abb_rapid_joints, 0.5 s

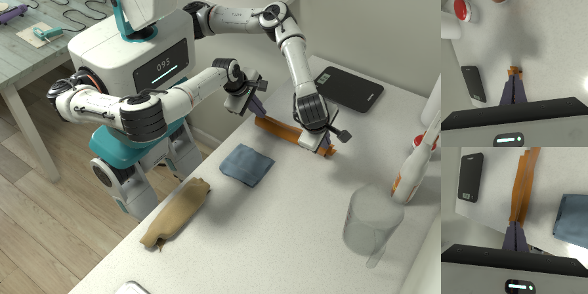R joints 110 3 -100 104 -88 49 101, 354 186 982, 13 50 -86, 11 -87 -48, 2. L joints 109 6 -121 58 -80 98 -133, 574 195 981, 1 51 -86, 5 -86 -50, 3. Torso joints 340. Base. Camera 864 -595 1837, -44 51 -74, 77 64 -3
T_ROB_R: MoveAbsJ [109.8,2.6,-99.9,104.4,-87.8,49.0,100.8], vmax, fine, tool0;
T_ROB_R: g_MoveTo 2.2;
T_ROB_L: MoveAbsJ [109.5,5.9,-121.0,58.4,-80.0,98.5,-132.8], vmax, fine, tool0;
T_ROB_L: g_MoveTo 3.0;
Set_torso [339.9];
Set_base [0.0,0.0,0.0];

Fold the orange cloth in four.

T_ROB_R: MoveAbsJ [107.6,7.1,-104.2,110.1,-93.4,46.4,102.8], vmax, fine, tool0;
T_ROB_R: g_MoveTo 0.0;
T_ROB_L: MoveAbsJ [104.8,1.0,-120.8,53.8,-80.4,96.7,-131.3], vmax, fine, tool0;
T_ROB_L: g_MoveTo 6.1;
Set_base [-0.1,-0.1,0.0];
